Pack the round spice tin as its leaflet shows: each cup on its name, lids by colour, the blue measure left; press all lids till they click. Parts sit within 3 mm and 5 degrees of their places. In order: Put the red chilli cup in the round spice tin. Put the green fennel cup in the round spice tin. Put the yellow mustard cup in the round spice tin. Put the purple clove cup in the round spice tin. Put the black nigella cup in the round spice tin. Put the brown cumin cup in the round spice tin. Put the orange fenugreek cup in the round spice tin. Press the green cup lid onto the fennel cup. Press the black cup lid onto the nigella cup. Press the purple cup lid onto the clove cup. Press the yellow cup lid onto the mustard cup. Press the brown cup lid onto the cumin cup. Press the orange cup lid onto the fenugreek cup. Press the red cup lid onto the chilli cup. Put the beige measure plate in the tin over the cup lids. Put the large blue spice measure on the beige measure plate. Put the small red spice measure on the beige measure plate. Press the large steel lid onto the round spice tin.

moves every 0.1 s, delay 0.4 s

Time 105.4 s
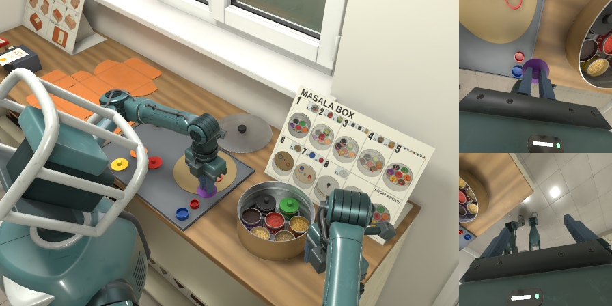C543 R547693362499600500544500410110e527659293 L488735461499600500574500433015e426694500

L527507491
L516507495
hold
L501501500
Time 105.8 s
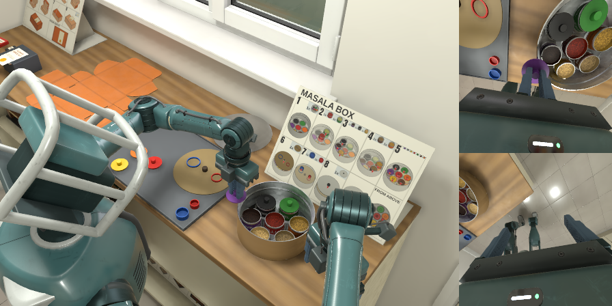C543 R547693362499600500544500410110e527659293 L509733454499600499574500433015e447695492

hold
hold
L500512501
L501524501
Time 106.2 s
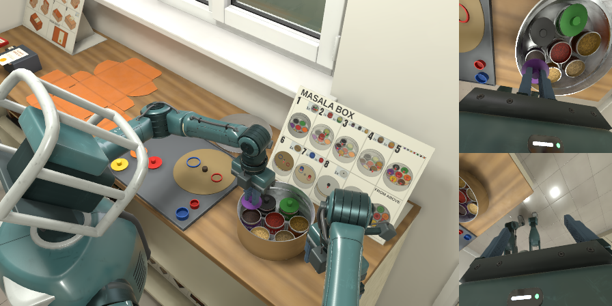C543 R547693362499600500544500410110e527659293 L517735451500600500574500433015e453695487

L501528500
L500527500
L500521500
L500514500
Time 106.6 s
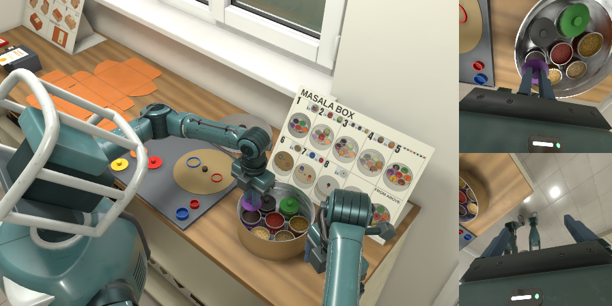C543 R547693362499600500544500410110e527659293 L517739451500600500574500433015e453696487

L500512499
L500513500e498503500
L500515500e498503500
L500520500
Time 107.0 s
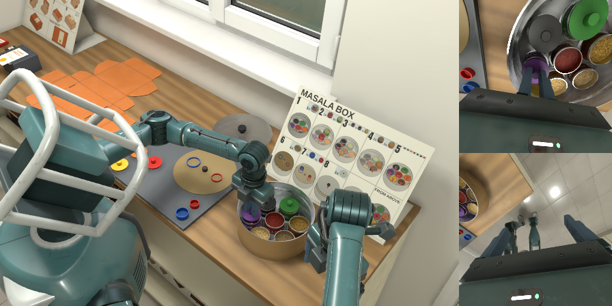C543 R547693362499600500544500410110e527659293 L517749452500600500574500433015e452701487

hold
hold
L500512500
L500505500
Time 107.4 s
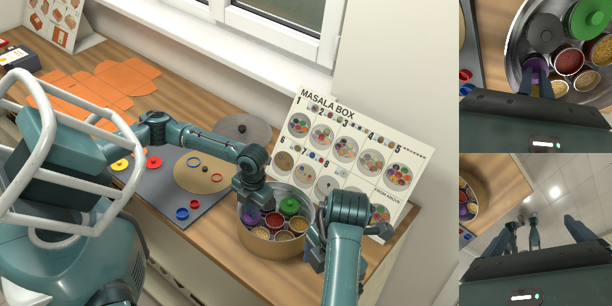C543 R547693362500600500544500410110e527659293 L517751451501600501574500433015e452702487

L500503500
hold
hold
hold
